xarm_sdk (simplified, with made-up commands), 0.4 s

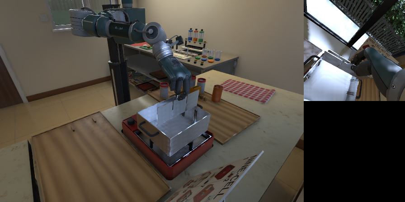R 643 -461 1009, 6 -1 -100, 94 -34 6, 0, tips 14 43 123, 23 53 125, 6 53 125, -10 43 56, -22 42 51. Base. Camera 831 -929 1277, -47 72 -50, 84 54 -2
arm.set_servo_cartesian([642.7, -461.1, 1008.6, 176.5, -0.5, 70.0])
arm.set_gripper_position(0)
arm.move_thumb(14.4, 42.9, 123.2)
arm.move_index(23.3, 52.8, 124.6)
arm.move_middle(6.0, 53.0, 124.5)
arm.move_ring(-9.9, 43.0, 55.8)
arm.move_little(-21.9, 41.8, 50.8)
base.move(0.0, 0.0, 0.0)

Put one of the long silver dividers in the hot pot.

arm.set_servo_cartesian([643.3, -459.1, 1002.1, 176.7, -1.5, 70.8])
arm.move_thumb(21.7, 87.9, 90.2)
arm.move_index(17.1, 27.0, 109.6)
arm.move_middle(4.0, 28.0, 106.6)
arm.move_ring(-10.1, 43.3, 55.7)
arm.move_little(-21.6, 41.8, 50.7)
